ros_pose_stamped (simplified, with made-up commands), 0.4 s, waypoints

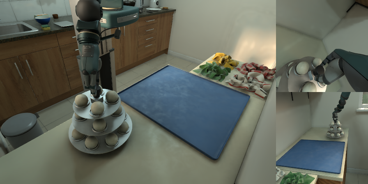R 377 -483 205, 0 0 -100, 53 -85 0, 16, tips 13 25 125, 16 68 125, 6 44 70. Base. Camera 701 -769 494, -40 70 -59, 85 52 3
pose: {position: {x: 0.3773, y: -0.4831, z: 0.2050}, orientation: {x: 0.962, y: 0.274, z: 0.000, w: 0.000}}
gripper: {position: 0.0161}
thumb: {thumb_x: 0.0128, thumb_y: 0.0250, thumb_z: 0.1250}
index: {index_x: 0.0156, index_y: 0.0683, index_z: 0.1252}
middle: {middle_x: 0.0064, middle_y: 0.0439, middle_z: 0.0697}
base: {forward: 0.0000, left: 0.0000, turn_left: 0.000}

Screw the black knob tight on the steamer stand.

pose: {position: {x: 0.3773, y: -0.4829, z: 0.2052}, orientation: {x: 0.962, y: 0.274, z: 0.001, w: -0.001}}
gripper: {position: 0.0208}
thumb: {thumb_x: 0.0047, thumb_y: 0.0230, thumb_z: 0.1250}
index: {index_x: 0.0241, index_y: 0.0708, index_z: 0.1253}
middle: {middle_x: 0.0064, middle_y: 0.0439, middle_z: 0.0698}
